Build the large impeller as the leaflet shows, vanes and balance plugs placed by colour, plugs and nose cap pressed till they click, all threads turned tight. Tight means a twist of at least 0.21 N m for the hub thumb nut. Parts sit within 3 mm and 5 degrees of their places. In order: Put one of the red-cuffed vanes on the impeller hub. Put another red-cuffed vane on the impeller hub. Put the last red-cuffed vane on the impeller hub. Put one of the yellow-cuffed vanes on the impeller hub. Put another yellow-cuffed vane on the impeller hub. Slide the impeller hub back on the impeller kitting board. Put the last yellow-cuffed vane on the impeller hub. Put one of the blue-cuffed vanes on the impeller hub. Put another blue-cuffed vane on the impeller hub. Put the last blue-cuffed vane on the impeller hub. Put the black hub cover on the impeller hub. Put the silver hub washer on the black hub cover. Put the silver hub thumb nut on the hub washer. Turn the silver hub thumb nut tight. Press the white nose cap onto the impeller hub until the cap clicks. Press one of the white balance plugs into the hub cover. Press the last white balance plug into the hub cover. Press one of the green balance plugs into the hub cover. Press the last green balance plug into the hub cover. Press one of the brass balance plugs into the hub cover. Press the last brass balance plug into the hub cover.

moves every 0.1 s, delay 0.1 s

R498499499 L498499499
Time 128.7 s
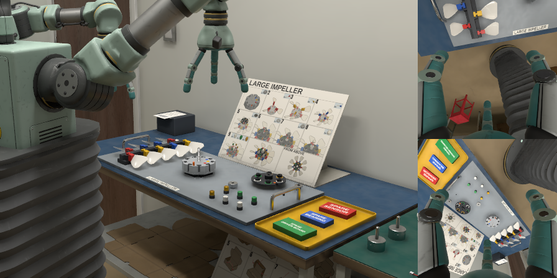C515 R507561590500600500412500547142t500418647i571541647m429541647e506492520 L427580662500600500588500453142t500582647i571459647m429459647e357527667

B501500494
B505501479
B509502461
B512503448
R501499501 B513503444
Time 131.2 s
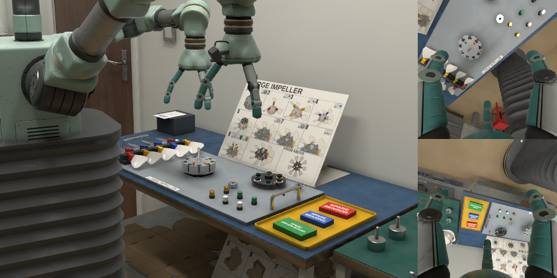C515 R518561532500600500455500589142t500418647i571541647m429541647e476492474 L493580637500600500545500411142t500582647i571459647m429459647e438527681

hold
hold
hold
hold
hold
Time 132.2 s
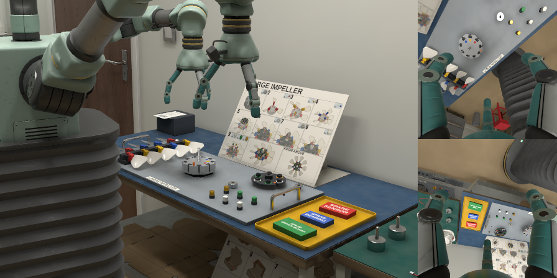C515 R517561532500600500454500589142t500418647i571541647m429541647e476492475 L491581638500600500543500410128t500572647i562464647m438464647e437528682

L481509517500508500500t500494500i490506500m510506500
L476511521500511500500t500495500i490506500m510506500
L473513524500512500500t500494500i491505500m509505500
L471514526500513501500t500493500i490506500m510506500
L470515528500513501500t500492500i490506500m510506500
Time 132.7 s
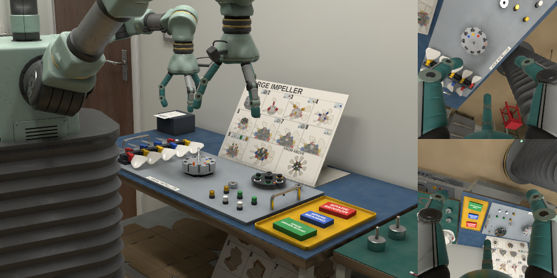C515 R517561532500600500454500589142t500418647i571541647m429541647e477492475 L483585645500600500532500405100t500562647i548472647m452472647e430530689

L469516528501514501500t500492500i490506500m510506500
L469516528501514500500t500491500i490506500m510506500
L469516528501514501500t500491500i490506500m510506500
L469516528500514500500t500492500i489506500m511506500
L469516528500514501500t500489500i489506500m511506500
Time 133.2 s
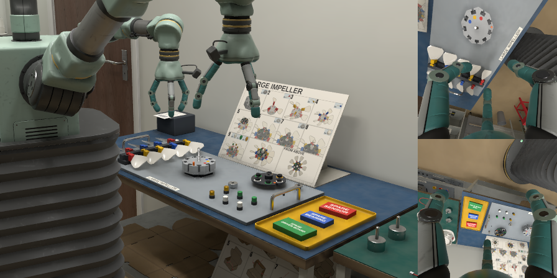C515 R517561532500600500454500589142t500418647i571541647m429541647e477492475 L472592656499600501514502401067t500548647i533481647m467481647e418533697

L469516528500514501500t500488500i489506500m511506500
L469516528501514500500t500487500i495503500m505503500
L469516528501514500500t500487499i495503499m505503499
L469516528501515500500t500487499i496502499m504502499
L469516528500515501500t500494498i490506496m510506496
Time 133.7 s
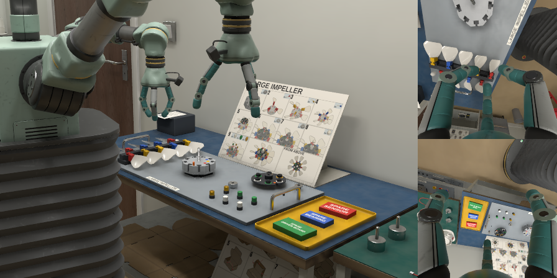C515 R517561532500600500454500589142t500418647i571541647m429541647e477492475 L460599667499600502495502400037t500529647i522488647m478488647e403536704

L469515528500514500500t500498500i498501500m502501500
L469516527500514501500t500496499i496502498m504502498
L469516527501514500500t500487495i487507493m513507493
L470516527501514500500t500500501i500500501m500500501
L470516527501514500500t500496499i495503498m505503498
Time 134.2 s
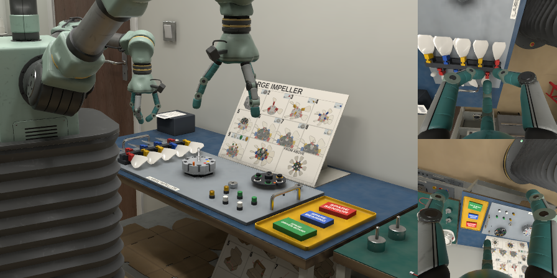C515 R517561532500600500454500589142t500418647i571541647m429541647e477492475 L448605678499600503475502403011t500517643i510494642m490494642e388540708

L471517526501513500500t500505503i509495504m491495504
L471517525501513500500i507496503
L474519523501512500500m493496503
L477520520501511500500
L480522518501509500500
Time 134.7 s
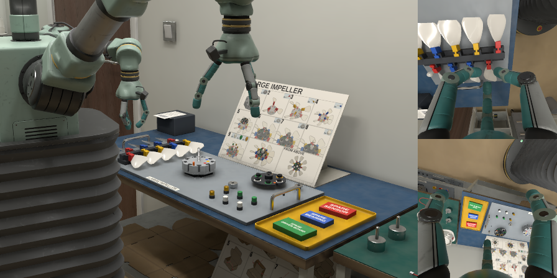C515 R517561532500600500454500589142t500418647i571541647m429541647e477492475 L437613689500600504457503410027t500522646i518489646m482489646e371545709

L483522515500507501500
L487522511500506500500i501500500
L490521508
L494520504500503500500
L496519502
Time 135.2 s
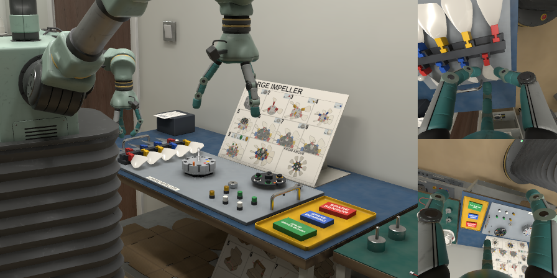C515 R517561532500600500454500589142t500418647i571541647m429541647e477492475 L432621693500600504451503413027t500522646i519489646m482489646e366548709

L497515501
L498512500
L499509500
L499507500
hold
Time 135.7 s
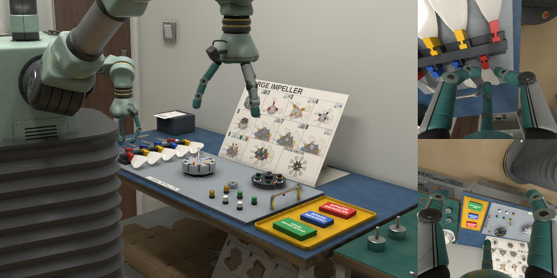C515 R517561532500600500454500589142t500418647i571541647m429541647e477492475 L432627694499600504450503414027t500522646i519489646m482489646e366550709

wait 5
L499498498
hold
hold
L499498499
hold
hold
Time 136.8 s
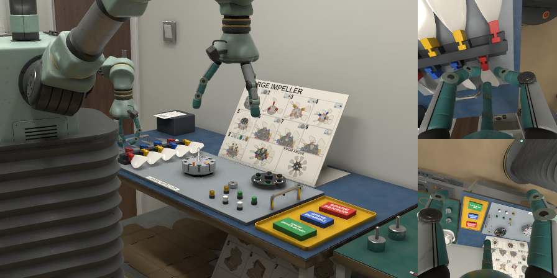C515 R517561532500600500454500589142t500418647i571541647m429541647e477492475 L431628693499600504450503414027t500522646i519489646m482489646e366550709

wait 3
L501506501
L503512502500500499500
L503517502
L502516501
L501511500
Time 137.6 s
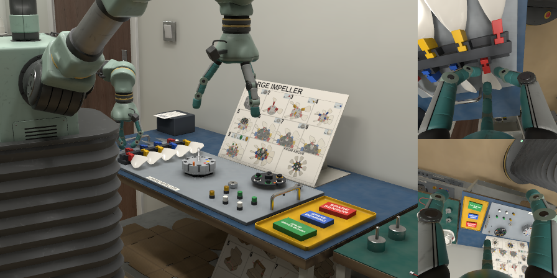C515 R517561532500600500454500589142t500418647i571541647m429541647e477492475 L432632694500600504450503414027t500522646i519489646m482489646e367551709

hold
hold
hold
hold
Lt500495500i496502500m504502500
hold
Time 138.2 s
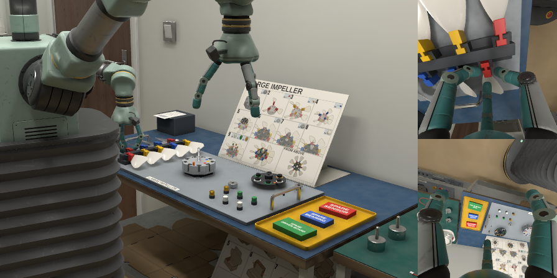C515 R517561532500600500454500589142t500418647i571541647m429541647e477492475 L433634694500600504450503414027t500522646i519489646m482489646e368553709

Lt500495500i496502500m504502500
Lt500495500i496502500m504503500
Lt500500499i496502500
L499499500t500501500i496503500m499501500
Lt500496498i497502498m503503498
Lt500489496i490506494m511507494
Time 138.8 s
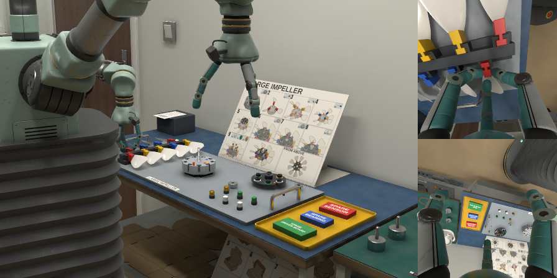C515 R517561532500600500454500589142t500418647i571541647m429541647e477492475 L433634694500600504450504414017t500518647i513492647m486491647e368553709

Lt500487494i488507492m514508492
Lt500488495i489508493m510508494
Lm503505498
Lt500488495i491509494m499504501
Lt500488494i491510494m498504501
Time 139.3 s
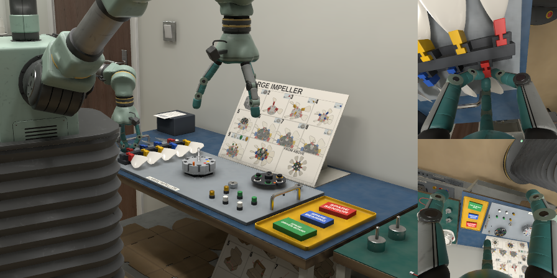C515 R517561532500600500454500589142t500418647i571541647m429541647e477492475 L433634694500600504450503414008t500515647i510492645m495494642e368553709

Lt500486493i489511492m500505500
Lt500484492i488513491m501506499
Lt500483491i486514489m503507497
hold
L499493500i487514489m502507498
L499482499t501488494i492512494m496504502
L503469496501497500500t501486493i491513492m497505501
L510457489501492500500i493512493m495503501
L524458476502484502500t501485492m496503501
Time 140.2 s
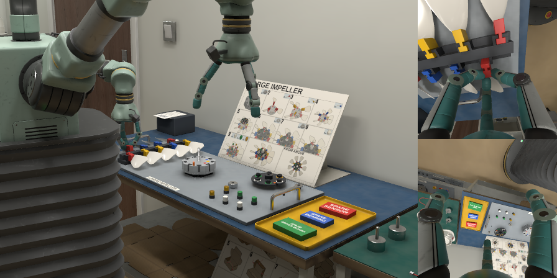C515 R517561532500600500454500589142t500418647i571541647m429541647e477492475 L433630694500600504450504413008t500515647i510493645m494495643e367551709

L539466462503474503500t501485492i493513493
L552479451505465505500t501485492m498502501
L561489444505459506500t501485492i492514492
L564495441505456507500t501484491i490515491m501504500
L565498439504455508500t501482490i488516489m502505498
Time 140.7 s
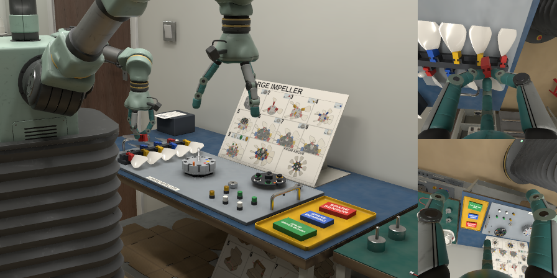C515 R517561532500600500454500589142t500418647i571541647m429541647e477492475 L447619681494600508482506402008t500515646i510493645m493495644e390547708

L562499440503456507500t501482490i488517489m503505498
L559500443502459507500t501483490
L550505452501465506500t501482490m502504498
L538511463500473504500
L524516476500482503500t501482490i488518488
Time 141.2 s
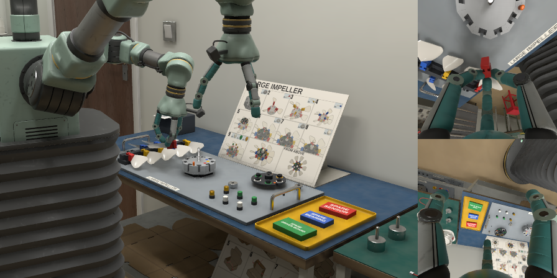C515 R518561532500600500454500589142t500418647i571541647m429541647e477492475 L471619659480598504537512408008t500515646i510493645m493495644e425550695

L512516488500490501500t501485492i490516491m499502500
L505513495t501487493i493513493m498501500
Lt501487494
Lt501487494
Lt501486493
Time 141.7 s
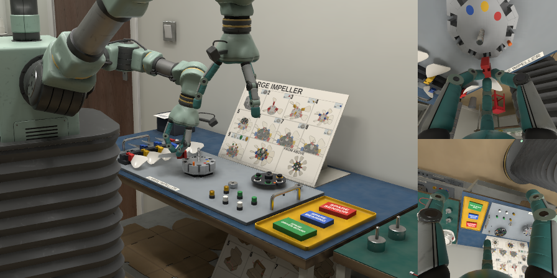C515 R517561532500600500454500589142t500418647i571541647m429541647e476492475 L478624653476597501551513415008t500515646i510492645m493495644e433555690

Lt501485492
hold
hold
L498499501
hold
L497499502
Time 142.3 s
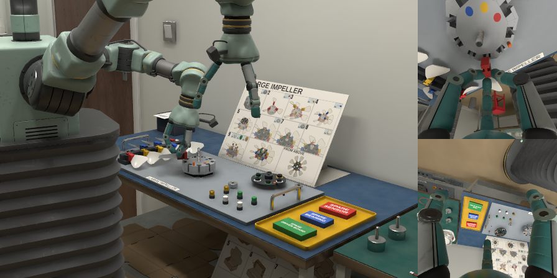C515 R518561532500600500454500589142t500418647i571541647m429541647e476492475 L478625653477597501551513415009t500515646i510492645m492495644e433556690

hold
hold
hold
hold
L499502499
L499504498501500500500
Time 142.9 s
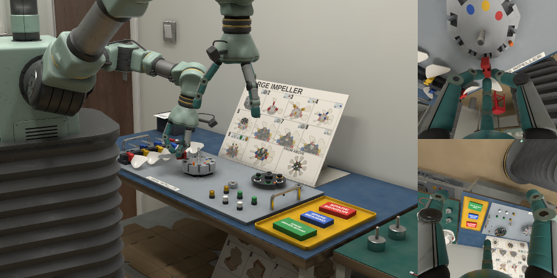C515 R518561532500600500454500589142t500418647i571541647m429541647e477492475 L478625653477597501551513415009t500515646i510492645m492495644e432556690

hold
L499502499
hold
L498500500
hold
hold
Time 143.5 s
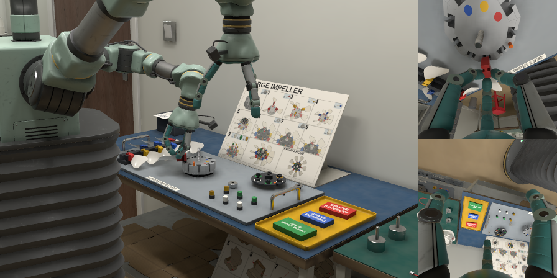C515 R518561532500600500454500589142t500418647i571541647m429541647e477492475 L478626653477597502551514415009t500515646i510492645m492495644e433556689

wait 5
L499498499t501486493i492514493m500501501
hold
hold
L500499499
hold
